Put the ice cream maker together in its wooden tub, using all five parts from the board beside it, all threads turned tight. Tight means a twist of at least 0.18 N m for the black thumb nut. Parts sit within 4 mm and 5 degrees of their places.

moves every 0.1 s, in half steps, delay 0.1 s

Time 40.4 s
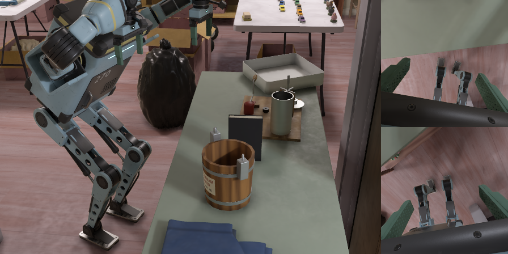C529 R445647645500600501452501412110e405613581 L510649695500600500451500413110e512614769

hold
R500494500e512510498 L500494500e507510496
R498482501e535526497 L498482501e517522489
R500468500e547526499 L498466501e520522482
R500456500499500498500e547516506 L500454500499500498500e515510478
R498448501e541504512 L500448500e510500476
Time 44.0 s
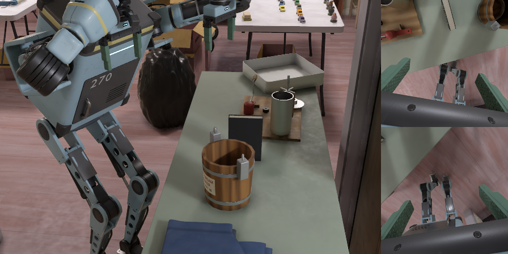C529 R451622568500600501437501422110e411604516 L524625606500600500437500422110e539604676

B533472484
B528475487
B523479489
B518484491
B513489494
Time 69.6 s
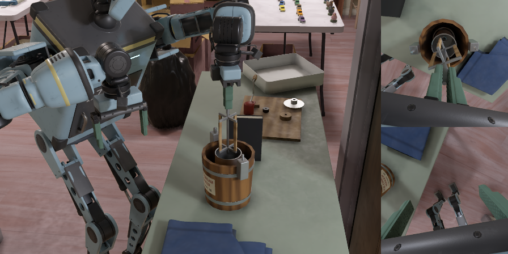C529 R456650510501600501413501450110e385614483 L526648543501600499513499401008e536603619

hold
hold
L502500500
L504504500
L504506500
L502508502
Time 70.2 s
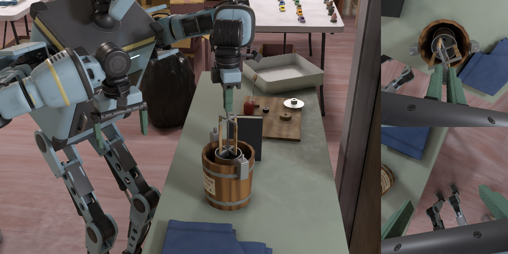C529 R456650510501600501413501450110e385614483 L526649543501600499513499401008e537604619

L500510502
L500510500
L500510500
L500510500
L500506500
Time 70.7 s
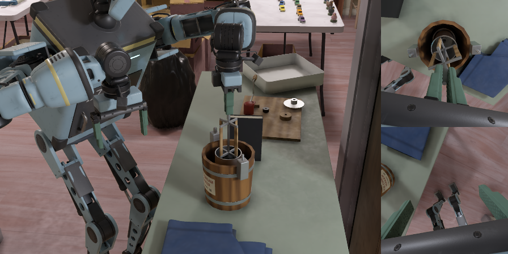C529 R456650510501600501413501450110e385614483 L527652544501600499513499401008e537605619

hold
hold
L498512500
L498526500
L500546500
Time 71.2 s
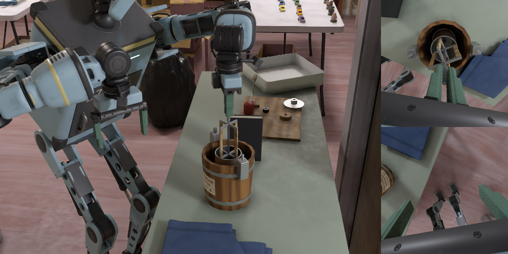C529 R456650510501600501413501450110e385614483 L527653544501600499513499401008e538606619

L500562500
L500572502
L500572502
L500566500
L500558500
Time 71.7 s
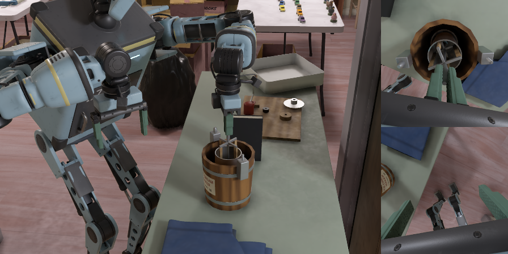C529 R456650510501600501413501450110e385614483 L526670544501600499513499401008e540614619

L500544500
L500530500e500508498
L500522500
L500516500
L500510500
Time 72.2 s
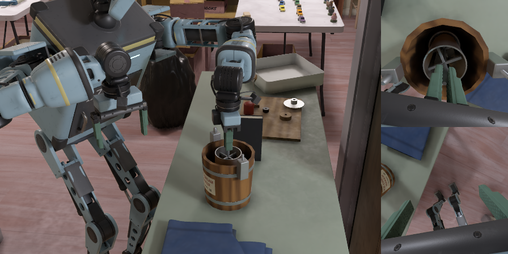C529 R456650510501600501413501450110e385614483 L527681544501600499513499401008e540619619

hold
hold
L500502500500500500536
hold
hold
